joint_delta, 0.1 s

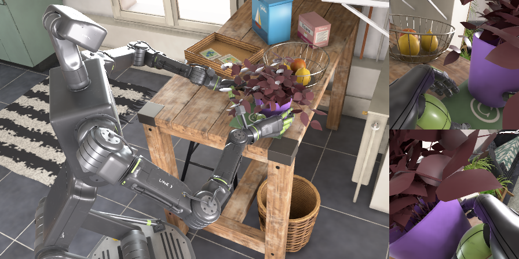R joints 46 27 -63 90 159 31 -29, 637 -11 63, 49 84 -24, 87 -48 11, 96, tips 15 -16 121, 21 109 123, 4 109 123, -12 104 121, -28 103 103. L joints 58 49 -76 100 22 -27 107, 589 107 28, 27 -71 -65, -96 -21 -17, 52, tips 16 -7 125, 21 -73 126, 4 -74 126, -12 -87 122, -33 -114 96. Torso joints 408. Camera 139 -994 949, 15 74 -66, 95 -28 -10

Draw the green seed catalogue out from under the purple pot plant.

R500500500500498499500498t498505501i500496502m500500500r500500500l500500500 L497498499497495499499501t495501499i500500500m500500500r500499500l499497497
